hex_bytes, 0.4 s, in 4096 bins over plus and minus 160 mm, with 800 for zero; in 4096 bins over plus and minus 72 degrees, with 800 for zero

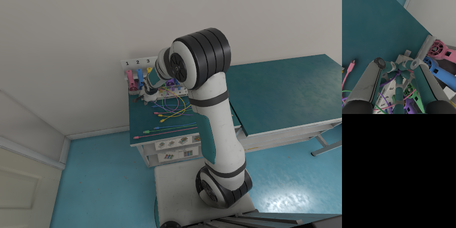R -145 695 596, -23 89 39, 31 -31 90, 12, tips 0 -14 143, 12 -6 143, 7 10 142, -9 13 144, -11 -5 142. Base. Head -10 56. Camera 756, 0 83 56, 100 0 0

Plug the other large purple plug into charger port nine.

7FE7FF83598B6158DEFFF80080F7FE7EC8028007EB7E97F88137ED7F881B8077F3800800800800800
